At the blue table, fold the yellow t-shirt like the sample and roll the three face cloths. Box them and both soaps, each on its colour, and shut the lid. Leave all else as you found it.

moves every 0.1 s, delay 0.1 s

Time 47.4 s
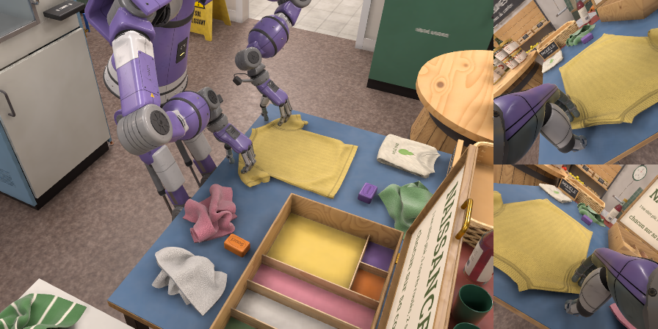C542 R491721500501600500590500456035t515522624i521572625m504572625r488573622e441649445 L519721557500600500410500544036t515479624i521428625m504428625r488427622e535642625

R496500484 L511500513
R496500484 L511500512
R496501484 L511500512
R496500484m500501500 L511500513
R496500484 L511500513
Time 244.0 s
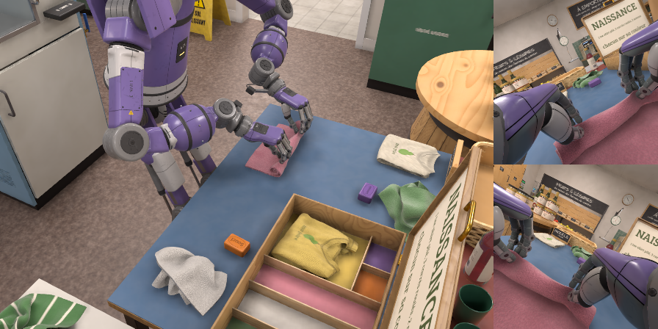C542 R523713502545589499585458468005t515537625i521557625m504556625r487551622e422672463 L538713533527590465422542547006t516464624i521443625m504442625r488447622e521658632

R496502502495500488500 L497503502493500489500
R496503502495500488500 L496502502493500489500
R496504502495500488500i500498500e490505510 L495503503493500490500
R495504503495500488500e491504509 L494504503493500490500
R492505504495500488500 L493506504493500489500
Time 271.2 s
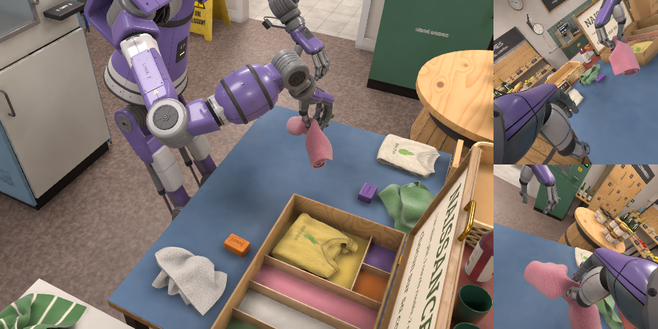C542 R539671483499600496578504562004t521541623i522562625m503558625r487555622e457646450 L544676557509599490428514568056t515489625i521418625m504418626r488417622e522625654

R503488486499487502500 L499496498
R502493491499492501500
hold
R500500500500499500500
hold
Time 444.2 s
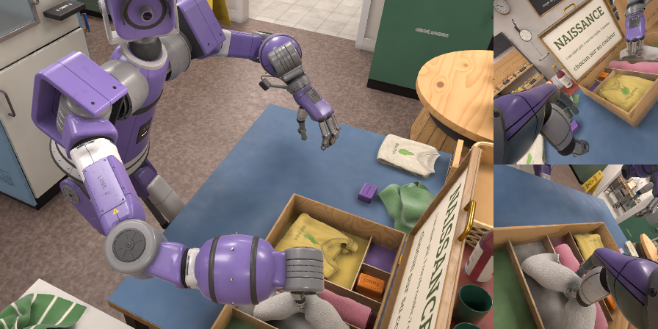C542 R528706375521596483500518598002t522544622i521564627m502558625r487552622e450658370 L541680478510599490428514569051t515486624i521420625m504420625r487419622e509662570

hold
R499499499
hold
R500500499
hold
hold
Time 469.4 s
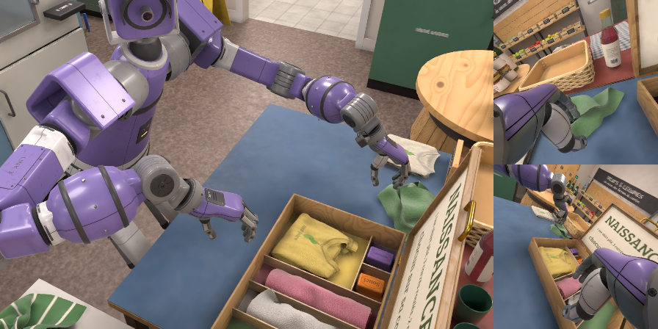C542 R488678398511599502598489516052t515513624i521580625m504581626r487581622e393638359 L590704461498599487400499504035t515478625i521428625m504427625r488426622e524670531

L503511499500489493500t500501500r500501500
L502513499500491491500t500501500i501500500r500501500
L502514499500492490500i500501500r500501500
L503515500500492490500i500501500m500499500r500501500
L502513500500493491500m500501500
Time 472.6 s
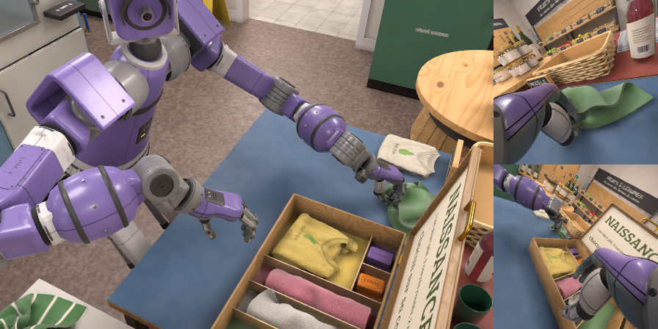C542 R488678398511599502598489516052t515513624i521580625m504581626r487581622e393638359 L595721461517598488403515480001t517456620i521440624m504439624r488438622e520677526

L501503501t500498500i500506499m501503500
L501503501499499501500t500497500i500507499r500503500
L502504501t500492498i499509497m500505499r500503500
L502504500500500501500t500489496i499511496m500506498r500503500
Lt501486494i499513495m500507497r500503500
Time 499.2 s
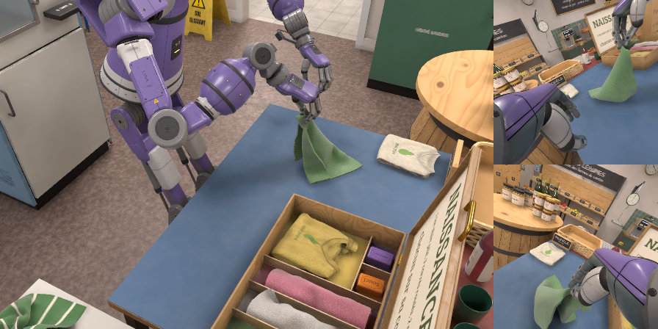C542 R538676503519597513592486464000t514546622i522556626m504555625r487549622e449665466 L550694563497596471427518566034t515478624i521428625m504428625r488427621e510629661

hold
hold
hold
hold
hold
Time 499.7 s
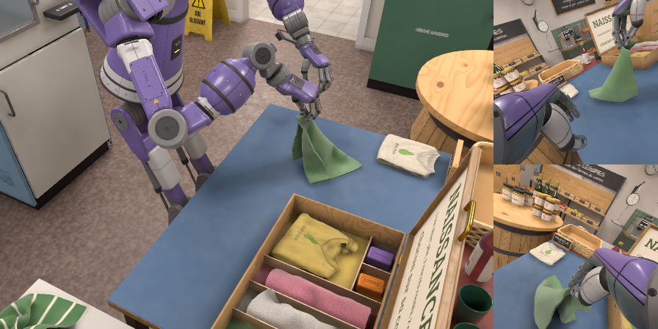C542 R538676503519597513592486464000t514546622i522556626m504555625r487549622e449665466 L550694563497596471427518566034t515478624i521428625m504428625r488427621e510629661

R499500505
R498500511
R496500518
R495500522500501500500
R494500523
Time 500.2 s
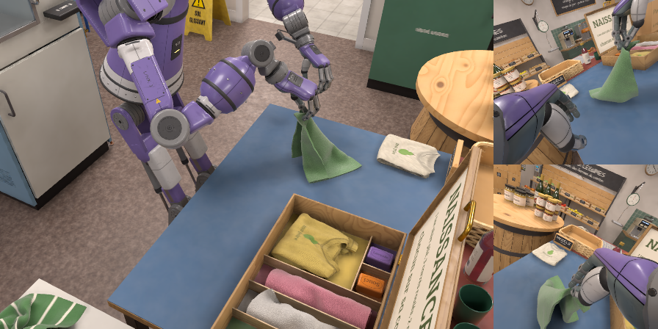C542 R537676507519597513592486464000t514546622i522556626m504555625r487549622e450666468 L550694563497596471427518566034t515478624i521428625m504428625r488427621e510629661

R492500524500501500500e507504510
R491501523
R490501523500501500500
R489503522
R488503520500501500500
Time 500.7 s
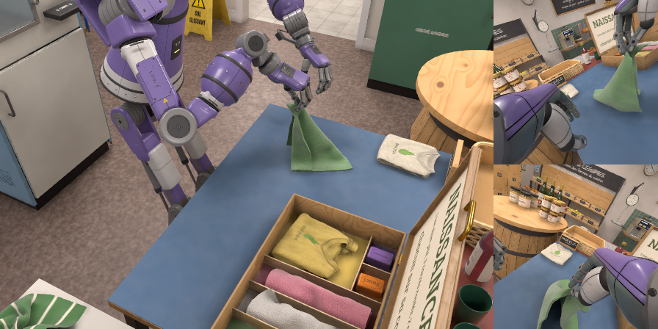C542 R533677518520597513592486462000t514546622i522556626m504555625r487549622e453669474 L550694563497596471427518566034t515478624i521428625m504428625r488427621e510629661

R489504517
R492503512m501486493
R496502506
hold
hold
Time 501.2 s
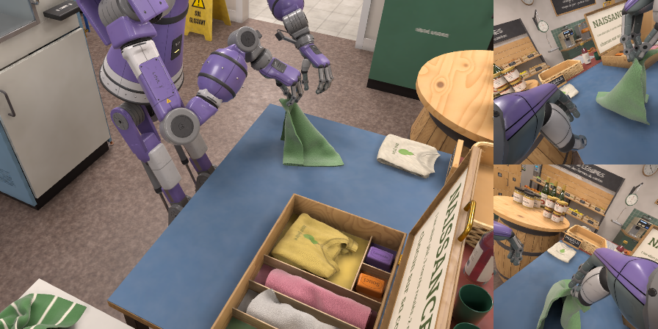C542 R528678526520597512591486461000t514546622i522556626m504555625r487549622e453672479 L550694563497596471427518566034t515478624i521428625m504428625r488427621e510629661

R500500500
hold
hold
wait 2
R498502497
R496504494
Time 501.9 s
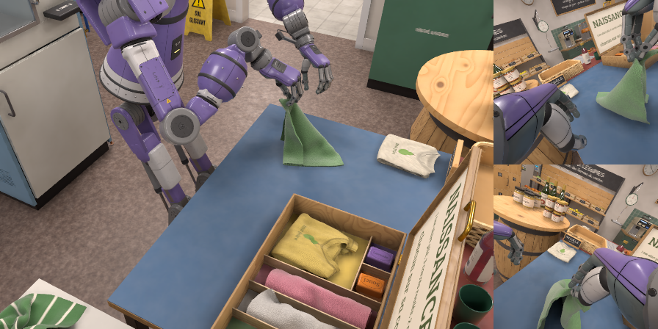C542 R528678526520597512591486461000t514546622i522556626m504555625r487549622e453672478 L550694563497596471427518566034t515478624i521428625m504428625r488427621e510629661

R494507490
R492508487
R491509484
R491510483e481497485
R491512482500501501500e481497485
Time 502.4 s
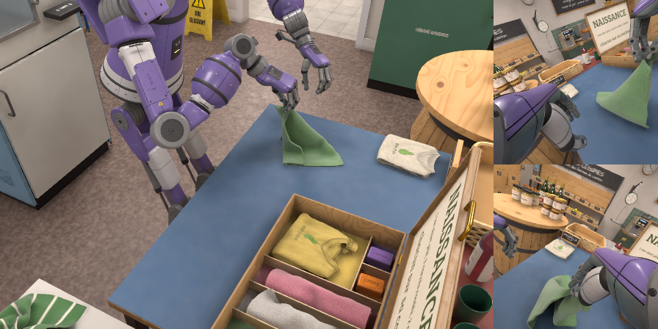C542 R525681520520597512591486461000t514546622i522556626m504555625r487549622e446672474 L550694563497596471427518566034t515478624i521428625m504428625r488427621e510629661

R490512481e480496486
R490512480499501501500
R489512479
R489514479500501501500
R490514480500501501500
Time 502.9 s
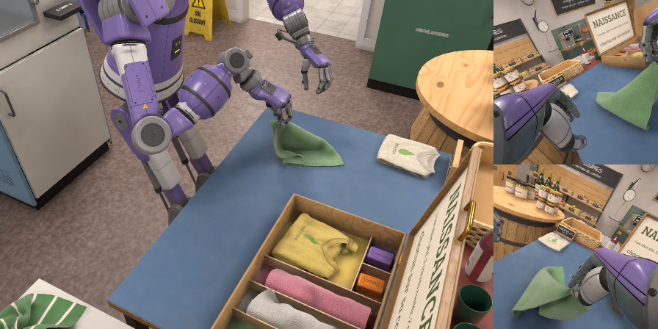C542 R520687510519598511591487460000t514546622i522556626m504555625r487549622e436670467 L550694563497596471427518566034t515478624i521428625m504428625r488427621e510629661

R491515481
R491516482499501501500
R492517483
R493518483500502501500
R493519483
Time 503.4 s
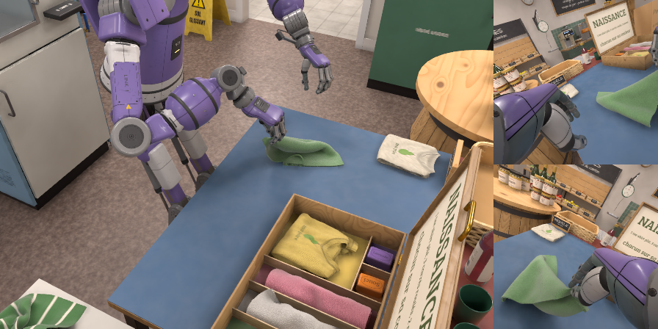C542 R516696501517598510590488459000t514546622i522556626m504555625r487549622e425668462 L550694563497596471427518566034t515478624i521428625m504428625r488427621e510629661

R493519484500501501500
R493520485499501501500e487494494
R494520486
R494519487500501500500
R495518488500501500500
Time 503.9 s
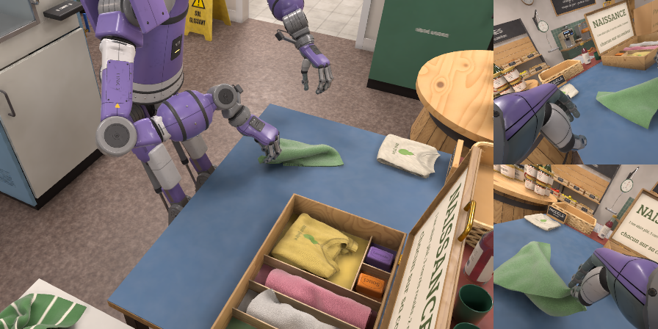C542 R512706492516598509590489457000t514546622i522556626m504555625r487549622e417665459 L550694563497596471427518566034t515478624i521428625m504428625r488427621e510630661

R495518488
R495518489
R495517490
R496516491
R497513493
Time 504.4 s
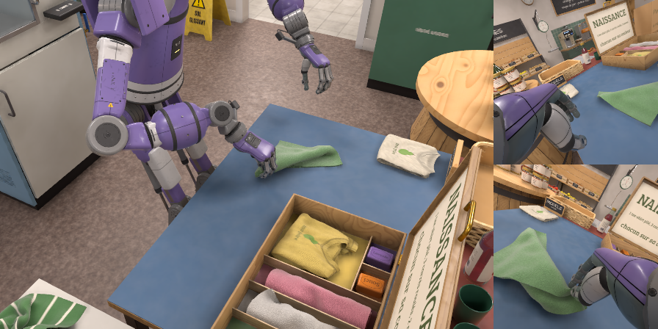C542 R510715487516598509589489456000t514546622i522556626m504555625r487549622e412664459 L550694563497596471427518566034t515478624i521428625m504428625r488427621e510630661

R498509495
R499505497
hold
hold
hold
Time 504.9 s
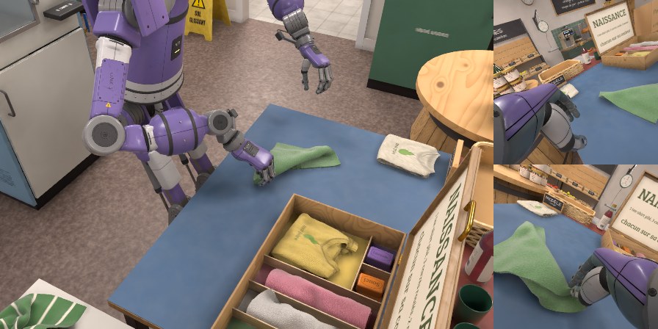C542 R509719484516598509589489456000t514546622i522556626m504555625r487549622e411664459 L550694563497596471427518566034t515478624i521428625m504428625r488427621e510630661

hold
hold
R501500501
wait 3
L494503493501499500500
L488506486501497500500
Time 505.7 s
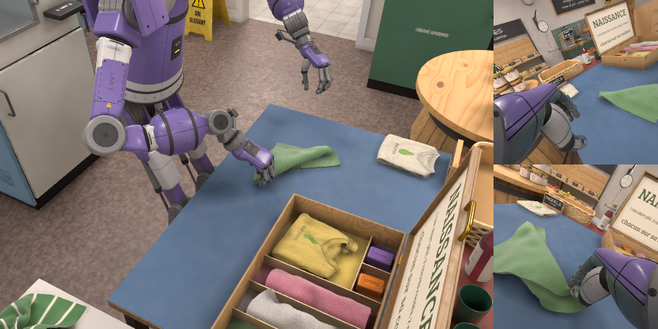C542 R509719485516598509589489456000t514546622i522556626m504555625r487549622e411664459 L550694563497596471427518566034t515478624i521428625m504428625r488427621e510630661

L481510477502494500500
L478512472502492500500m500501500r500501500e504533480
L476513469502492500500
L476513469502492499500t500499500m500499500
L476514469503491500500i500501500m500501500
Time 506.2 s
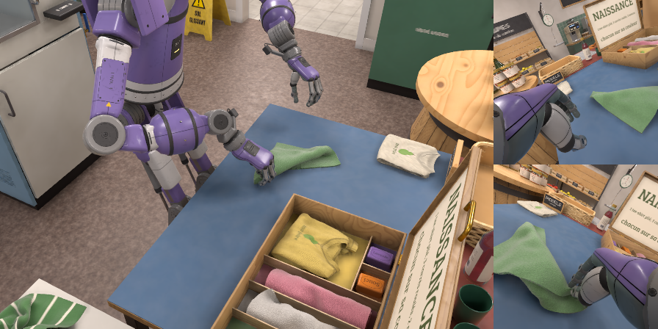C542 R509719485516598509589489456000t514546622i522556626m504555625r487549622e411664459 L539701549500597474419515556034t515478624i521428625m504428625r488428621e511648650

L480513471503491500500m500501500
L482513473502492500500m500501500
L484514474502493500500e495530467
L485514474502494501500e495526467
L485514474502494501500t500501500e493524466
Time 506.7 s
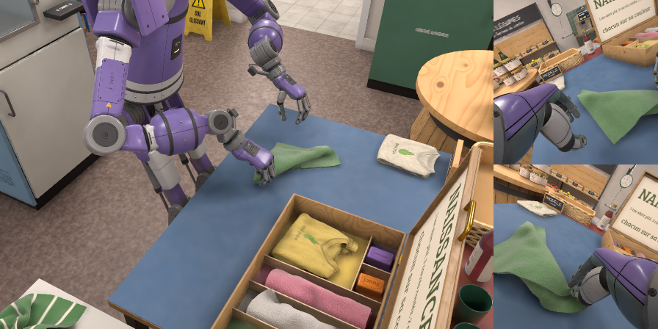C542 R509719485516598509589489456000t514546622i522556626m504555625r487549622e411664459 L530708535503598478412512545032t515477624i521429625m504429625r488428621e509665633

L486513476502494500500e491522468
L487514478502494500500e490520470
L488513479501494501500e490517472
L489512481501494501500t500499500
L492510485501495501500
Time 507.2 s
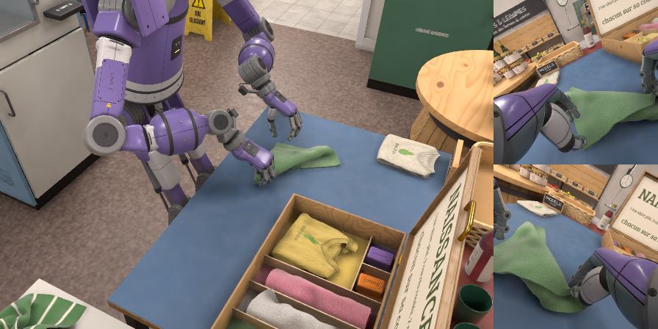C542 R509719485516598509589489456000t514546622i522556626m504555625r487549622e411664459 L524714524503598481407510536033t515478624i521429625m504429625r488428621e505674620

L494508490501496500500
L497504495
hold
hold
L499506499500502500500t500501500
L498511499500503501500
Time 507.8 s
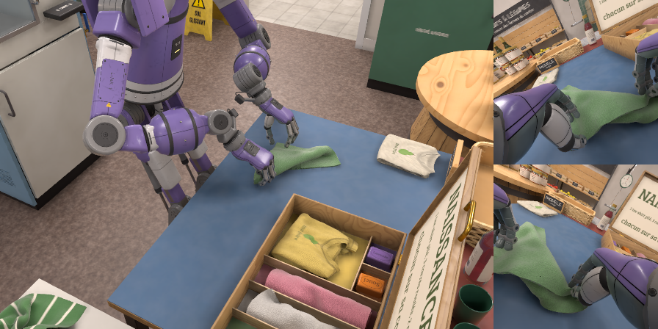C542 R509719485516598509589489456000t514546622i522556626m504555625r487549622e411664459 L522716520504598482406510532032t515477624i521429625m504429625r488428621e502677613

L498513499500503501500
L500511500t500499500r500502500
L500507500i500501500m500501500r500501500
L500504500
Lt500498500i500502500m500502500r500502500
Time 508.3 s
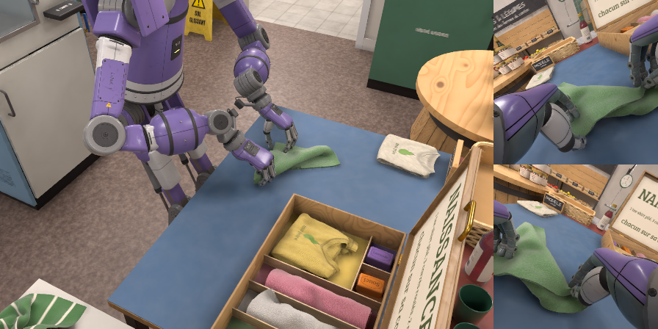C542 R509719485516598509589489456000t514546622i522556626m504555625r487549622e411664459 L521721520503598482407509535033t515477624i521430625m504429625r488429621e501677614

Lt501488498i500506499m500503500r500505500
Lt503476493i500512497m500506498r500505500
R500500500 Lt503471490i500515496m500508498r500504500
Lt501486495i500509498m500506499r500504500
Lt500500501i500502500m500502500r500504500
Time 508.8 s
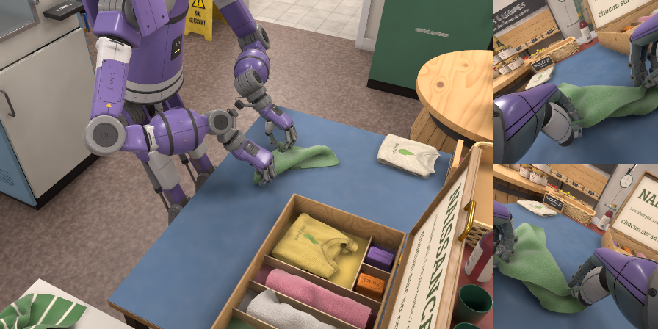C542 R509719485516598509589489456000t514546622i522556626m504555625r487549622e411664459 L522722520503598482407509535003t517456619i521440623m504437623r488435621e501678614

Lt500502501i500501500
L500502500t499507503i500498501m500498501r500499500
Lt499512504i500496502
L501502500t499512504i500496502m500498502r500497500
L501501499500500500500t499504502i500498501m500497502r500501501
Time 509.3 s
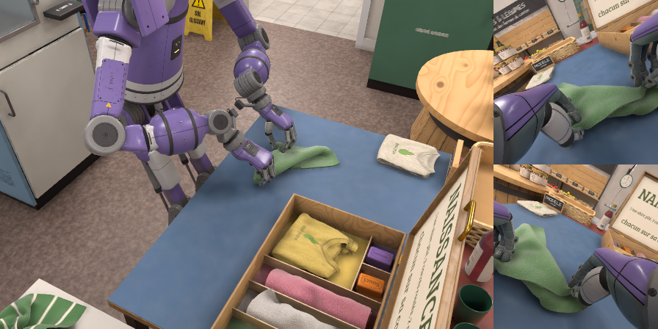C542 R509719485516598509589489456000t514546622i522556626m504555625r487549622e411664459 L522722520503598482407509535014t516466623i521437625m504437624r488437621e501678614

L502502499t500494499i500503499m500499501r500504501
Lt501485495i500508497m500502499r500505500
L502502500t502478492i499512496m500505499
L501502500t503474488i499515495m500507498
L502502500t504470483i499518492m500509497
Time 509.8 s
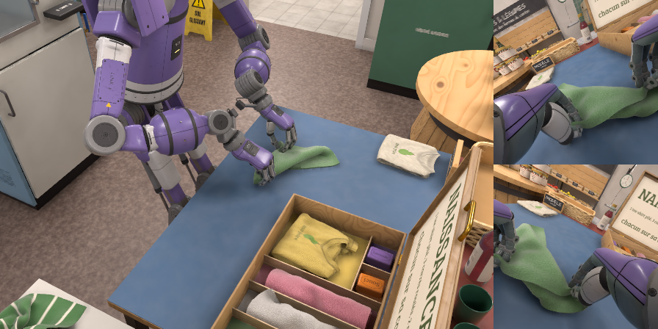C542 R509719485516598509589489456000t514546622i522556626m504555625r487549622e411664459 L523721520504598482407510535002t516458622i521442624m504439624r488440621e502677613

L502502499t505468481i499520491m500509496r500502500
L502502499i499521491m500510497
L502502499t506468480m501510496r500502501
L503502500t506467480i500523490m501510496
L503502500m501510496r499501501
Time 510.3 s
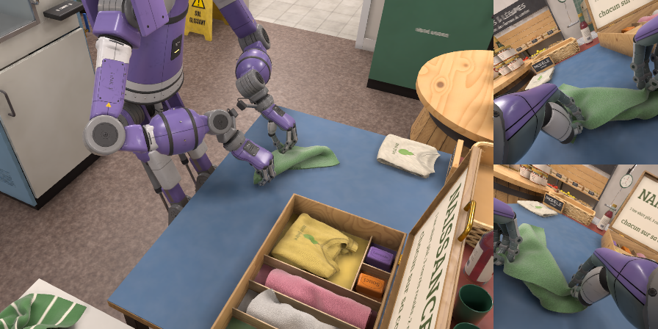C542 R509719485516598509589489456000t514546622i522556626m504555625r487549622e411664459 L523721519503598482407510535000t517455621i527443624m504442623r488444621e502677613

L503502499t504468480r499501500
hold
L502502500i497523489
Lt505468480m500510496r500499501
hold
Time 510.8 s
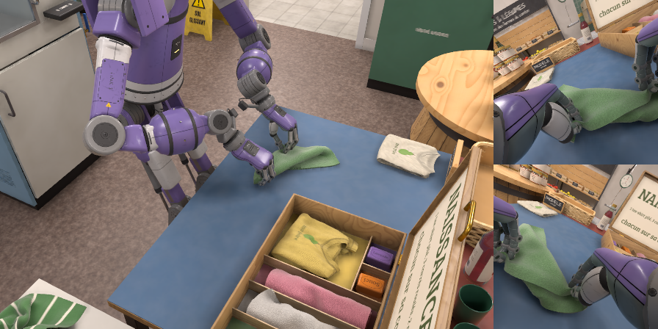C542 R509719485516598509589489456000t514546622i522556626m504555625r487549622e411664459 L524721519503598482407510535000t515455621i521442625m504443623r487447621e502677613

hold
Li499524489
hold
R500499500 L501500501500501500500r500499501
R501496500 L502496501500502500500t507467480e507496502
R502492501500499500500 L503490501500503500500
R503489502 L504485501500504499500t506469481i499523489
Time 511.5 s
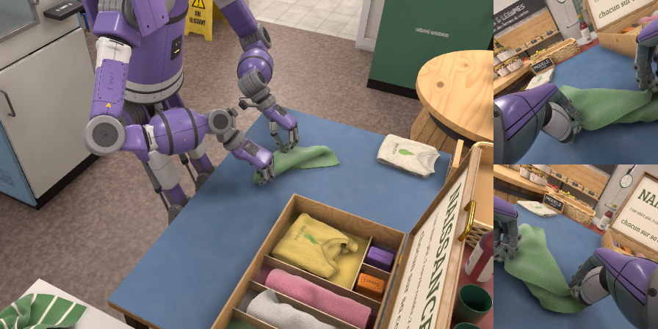C542 R509718485516598509589489456000t514546622i522556626m504555625r487549622e411664458 L525720519503598482408510537000t514454621i521442625m503443624r488446622e504676614

R504486502499499499500 L506482502500505499500t505475487i499520492m502508497r500501500
R504485502 L506481503500505499500t504482492i499516494m501505498
R505483503500499499500 L507479503499505499500t503487495i499513496m501504499
R506482503500499499500e507495495 L508478503499504499500
R508479503499499499500 L510477503499503499500
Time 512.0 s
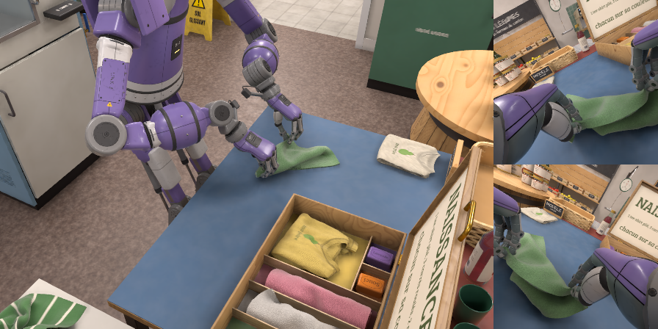C542 R511711486517598509590488458000t514546622i522556626m504555625r487549622e413663458 L528712520504598481411512544000t515455622i521441626m503443624r488447622e508673616

R510476504499498499500 L512474504499502499500t502485494m501505498r500501500
R513473505500498499500 L514473505499502499500e514487505
R515471505500498499500 L515471505e515485505
R515471505499498499500 L514471505500501498500i498514495e514485505
R514469505499498498500 L514470506499501498500
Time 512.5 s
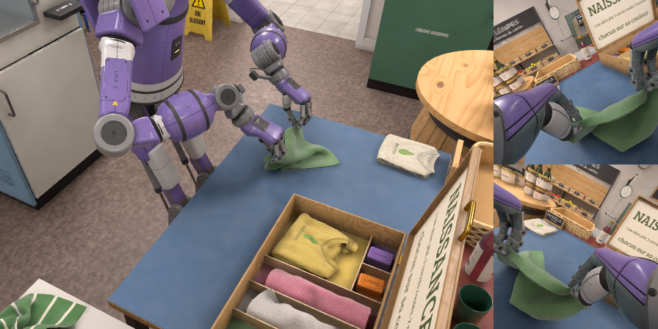C542 R517698488519598509591486460000t514546622i522556626m504555625r487549622e419662456 L534698522505598479413514547000t515455623i522441626m504443625r488448622e514667619

R512470506 L512471507499502499500
R510469507500499499500 L510470507499502499500
R508471507500499499500 L507472508
R505472507 L506473508
R504473508501499500500 L504472508500501501500
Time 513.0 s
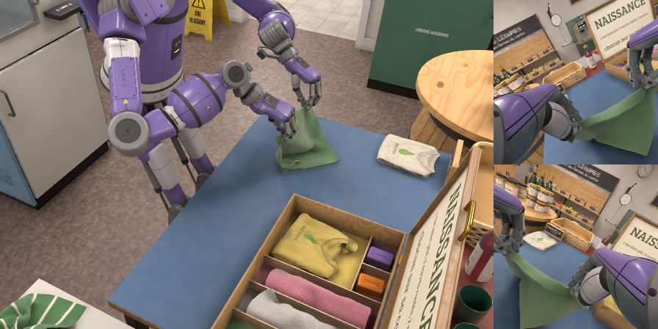C542 R523681492522597508591483463000t514546622i522556626m504555625r487549622e431660455 L540682526507597478415517549000t515455623i521442626m504443624r488448622e521659623

R503474508e519493497 L503473508500501502500
R502474507501500501500e519492497 L502474508500500502500
R501474508502500501500e519492499 L501474508500500502500
R500474508 L500475508
R499476508501500501500 L499476508500500501500
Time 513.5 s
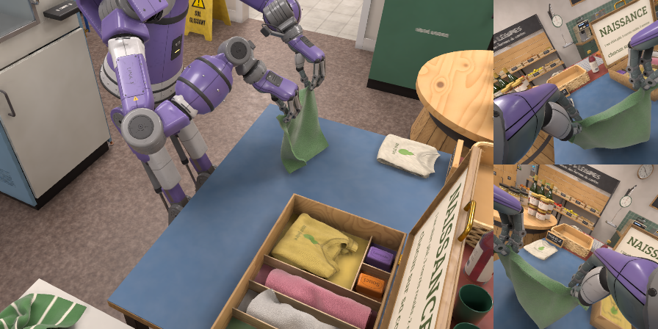C542 R524669495521597511591485463000t514546622i522556626m504555625r487549622e438657455 L541669530504597477415515550000t515455623i521442626m504443624r488448622e524654624

R498480507501500501500 L499480507499500501500e507488503
R498484506 L499484506
R499491503501499500500 L499491504500500501500
hold
hold
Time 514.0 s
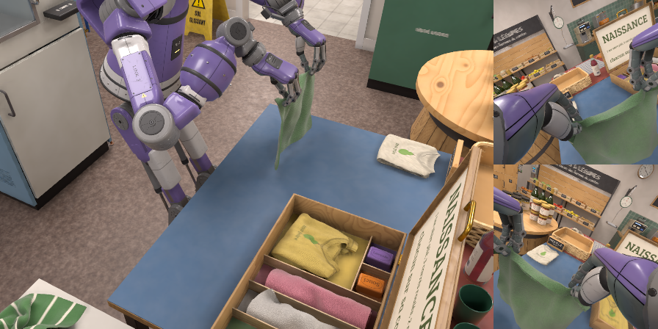C542 R523660499520597512592486463000t514546622i522556626m504555625r487549622e445655455 L540660533503597477414514550000t515456623i521442626m504443624r488448622e527649625

hold
hold
hold
hold
hold
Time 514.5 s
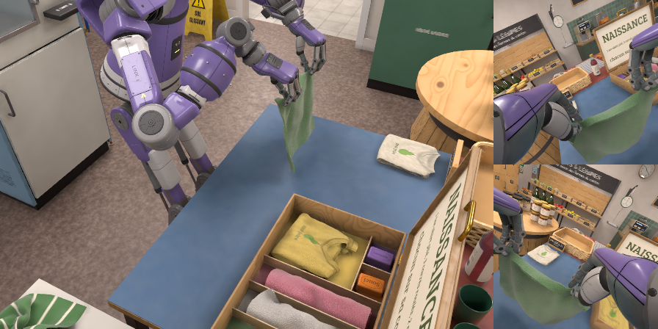C542 R523660499520597513592486463000t514546622i522556626m504555625r487549622e445655455 L540660533502597477414514550000t515456623i521442626m504443624r488448622e527649625

hold
hold
hold
hold
hold
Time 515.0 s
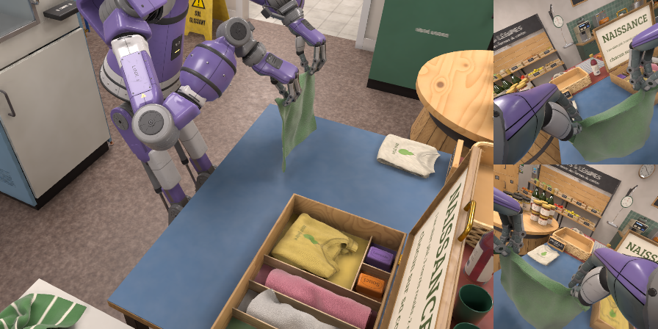C542 R523660498520597513592486463000t514546622i522556626m504555625r487549622e445655455 L540660533502597477414514550000t515456623i521442626m504443624r488448622e527649625

hold
hold
hold
hold
hold
